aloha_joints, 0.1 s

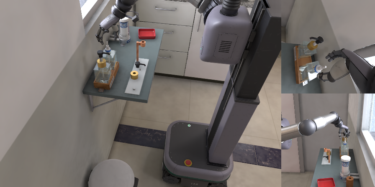R joints 112 28 81 97 84 59 -139, 533 64 178, 4 -3 -100, 83 55 2, 50, tips 13 9 104, 20 71 105, 5 71 105, -9 35 52. Torso joints 729. Base. Camera 249 934 742, 11 -70 -70, -99 -17 1
[1.962, 0.486, 1.407, 1.693, 1.465, 1.034, -2.433, 0.62, 0.013, 0.009, 0.104, 0.020, 0.071, 0.105, 0.005, 0.071, 0.105, -0.009, 0.035, 0.052, 0.729, 0.000, 0.000, 0.000]

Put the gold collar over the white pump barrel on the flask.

[2.000, 0.515, 1.414, 1.858, 1.450, 1.059, -2.301, 0.65, 0.013, 0.006, 0.104, 0.020, 0.073, 0.105, 0.005, 0.073, 0.105, -0.009, 0.034, 0.055, 0.729, 0.000, 0.000, 0.000]
